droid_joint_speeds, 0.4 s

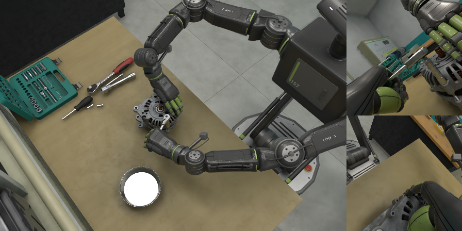R joints 92 67 -93 84 123 -84 -85, 444 -349 851, 4 -7 -100, -17 98 -8, 96, tips 13 -20 120, 21 98 126, 5 110 124, -13 118 114, -28 108 100. L joints 75 -17 -70 24 130 -38 -76, 601 -262 855, 16 -57 -81, -18 79 -59, 0, tips 21 -65 106, 20 -44 63, 5 -40 64, -9 -37 58, -21 -36 56. Torso joints 295. Camera 855 181 1968, -30 -37 -88, -76 65 -1

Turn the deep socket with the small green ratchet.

[0.00, 0.00, 0.00, 0.00, 0.00, 0.00, 0.00, 0.02, 0.000, 0.000, 0.000, 0.000, 0.000, 0.000, 0.000, 0.000, 0.000, 0.000, 0.000, 0.000, 0.000, 0.000, 0.000, 0.03, -0.03, 0.02, -0.05, 0.00, -0.02, 0.00, 1.00, 0.000, 0.000, 0.000, 0.000, 0.000, 0.000, 0.000, 0.000, 0.000, 0.000, 0.000, 0.000, 0.000, 0.000, 0.000, 0.000]
